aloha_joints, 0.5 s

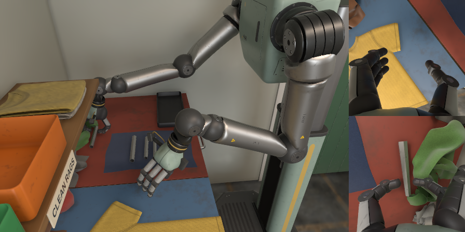R joints 44 -7 -9 44 7 -72 4, 751 -127 833, 28 0 -96, 96 2 28, 23, tips 0 -22 129, 23 103 129, 0 19 131, -23 103 129. L joints -9 -1 3 129 14 -94 29, 471 267 914, 42 -1 -91, -63 -72 -29, 84, tips 0 52 145, 23 -50 147, 0 -50 147, -23 -50 147. Torso joints 811. Base. Camera 444 830 1511, -5 -84 -54, -100 7 -3
[-0.165, -0.019, 0.050, 2.249, 0.246, -1.645, 0.501, 0.67, 0.000, 0.052, 0.145, 0.023, -0.050, 0.147, 0.000, -0.050, 0.147, -0.023, -0.050, 0.147, 0.769, -0.124, -0.159, 0.763, 0.124, -1.260, 0.066, 0.18, 0.000, -0.022, 0.129, 0.023, 0.103, 0.129, 0.000, 0.019, 0.131, -0.023, 0.103, 0.129, 0.811, 0.000, 0.000, 0.000]

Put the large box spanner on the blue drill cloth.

[-0.165, -0.019, 0.050, 2.250, 0.246, -1.645, 0.500, 0.67, 0.000, 0.052, 0.145, 0.023, -0.050, 0.146, 0.000, -0.050, 0.146, -0.023, -0.050, 0.146, 0.872, -0.138, -0.127, 0.538, 0.099, -1.164, 0.081, 0.18, 0.000, -0.021, 0.130, 0.023, 0.102, 0.130, 0.000, 0.019, 0.131, -0.023, 0.103, 0.129, 0.811, 0.000, 0.000, 0.000]
